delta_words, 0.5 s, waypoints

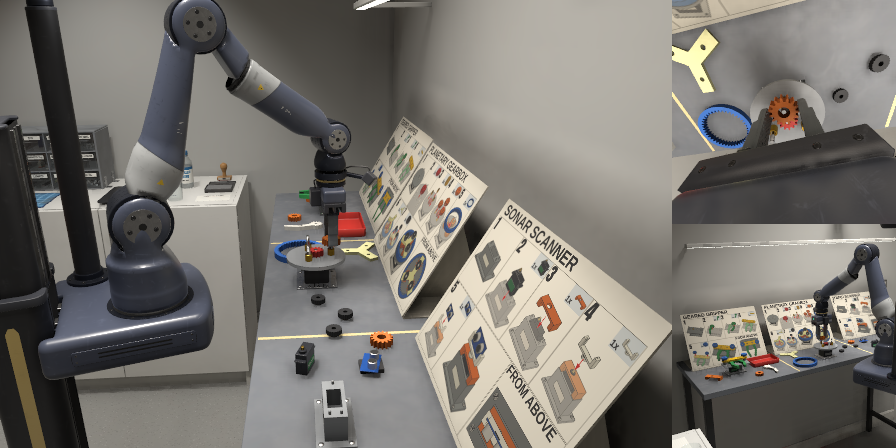R -16 424 1114, -1 100 0, 17 0 -98, 40. Base. Camera 529, 0 33 94, 100 1 0

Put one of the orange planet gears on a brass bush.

R left 1 down 14 close 8 B500500500
